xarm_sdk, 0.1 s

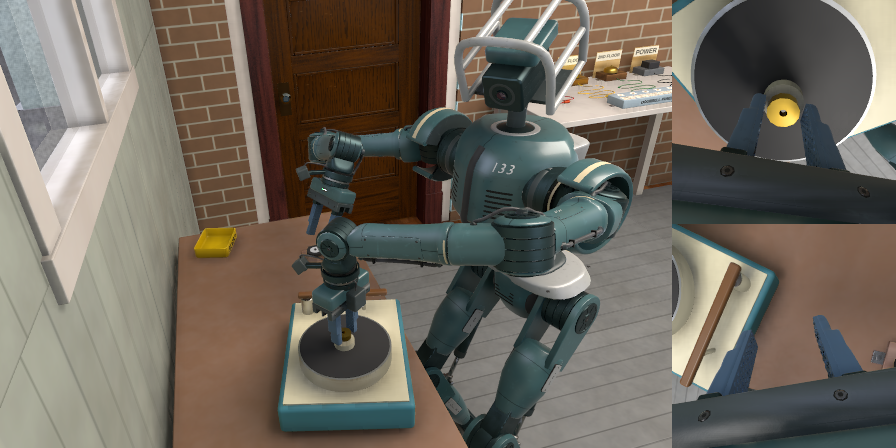R 427 -183 207, 43 6 -90, 12 -99 -1, 54. L 517 66 144, 0 0 -100, -95 -32 0, 35. Base. Camera 885 733 818, -42 -76 -50, -86 51 -6
right.set_servo_cartesian([427.1, -183.3, 207.3, -179.4, -25.6, 6.6])
right.set_gripper_position(416)
left.set_servo_cartesian([517.1, 65.8, 143.6, -179.9, 0.0, -71.2])
left.set_gripper_position(267)
base.move(0.0, 0.0, 0.0)

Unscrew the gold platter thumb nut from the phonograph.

right.set_servo_cartesian([427.3, -183.5, 207.0, -179.4, -25.6, 6.6])
left.set_servo_cartesian([517.2, 65.9, 143.8, -179.9, -0.1, -101.7])
